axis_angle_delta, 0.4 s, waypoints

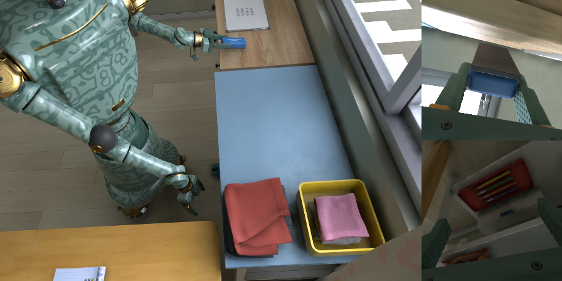R 534 -27 549, 32 11 -94, -40 92 -3, 105. L 248 556 851, 63 73 -28, -76 65 -1, 49. Base. Camera 914 -303 1695, -38 40 -83, 78 62 -6

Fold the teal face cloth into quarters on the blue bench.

right position: 0.0 0.0 0.0; rotation: -0.03 1.00 -0.04 0.9
left position: 2.8 3.3 -1.2; rotation: -0.37 0.74 0.56 0.2; gripper: 3.9
base: 0.0 0.0 0.0
